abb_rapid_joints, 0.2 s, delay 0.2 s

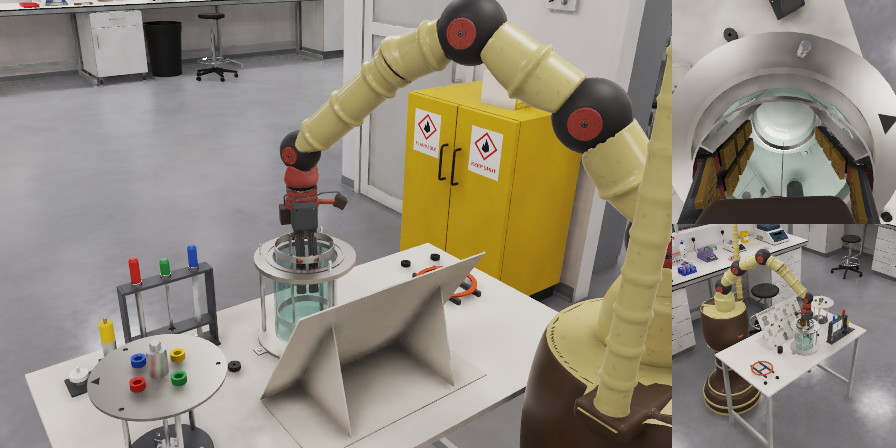R joints -25 40 10 83 1 48 -42, 638 284 151, -3 0 -100, 91 -41 -3, 85. Torso joints 248. Base. Camera -375 920 810, 74 -53 -41, -58 -82 1
MoveAbsJ [-24.7,39.6,10.0,83.4,1.0,47.9,-41.7], vmax, fine, tool0;
g_MoveTo 85.3;
Set_torso [248.1];
Set_base [0.0,0.0,0.0];

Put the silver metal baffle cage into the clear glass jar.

MoveAbsJ [-24.7,40.0,10.3,83.3,1.0,47.3,-41.7], vmax, fine, tool0;
g_MoveTo 89.0;
Set_base [0.1,0.2,0.0];
